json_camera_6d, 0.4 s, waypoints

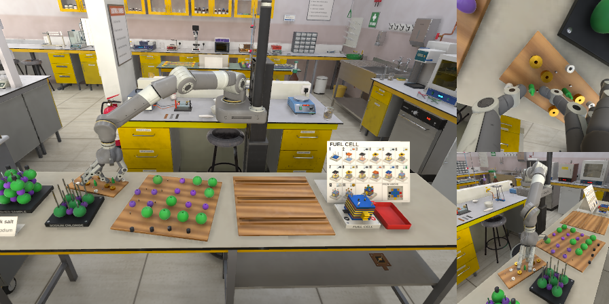R -570 129 1232, -12 88 45, -90 10 -43, 24, tips 0 -25 176, 30 125 157, 0 23 178, -30 123 158. Base. Camera 775, 3 -87 -49
{"arm": {"position": [-0.570, 0.129, 1.232], "rotation": [0.422, 0.457, -0.783, -0.899, 0.101, -0.425], "gripper": 0.024, "thumb": [0.000, -0.025, 0.176], "index": [0.030, 0.125, 0.157], "middle": [0.000, 0.023, 0.178], "ring": [-0.030, 0.123, 0.158]}, "base": [0.000, 0.000, 0.000]}

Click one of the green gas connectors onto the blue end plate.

{"arm": {"position": [-0.570, 0.128, 1.232], "rotation": [0.417, 0.455, -0.786, -0.902, 0.101, -0.420], "gripper": 0.006, "thumb": [0.000, -0.015, 0.176], "index": [0.030, 0.125, 0.157], "middle": [0.000, 0.012, 0.178], "ring": [-0.030, 0.125, 0.157]}, "base": [0.001, 0.000, 0.000]}
